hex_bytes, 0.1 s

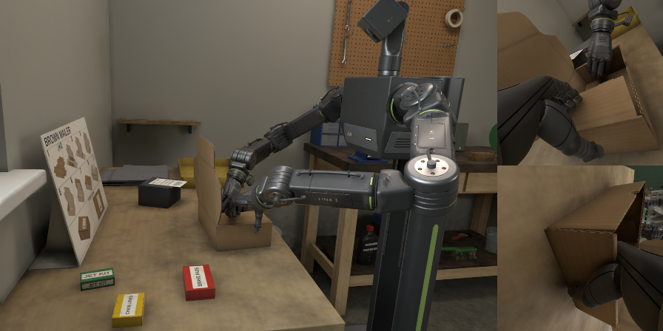R -73 402 1105, -63 77 -7, 33 19 -93, 5, tips 14 33 103, 17 51 104, 4 51 104, -10 50 102, -23 50 92. L 13 345 902, -10 94 32, 65 30 -69, 66, tips 12 0 104, 18 -79 105, 3 -78 105, -10 -79 102, -23 -78 90. Base. Camera 1221, 1 21 98, 100 -5 0

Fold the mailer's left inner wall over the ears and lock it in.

8007FC803800800800FFF8008008008008008008008008008008008008008008007DF7F183D78979D89570380D7747F480284A7FF8008297F38008128007F882080D800800800
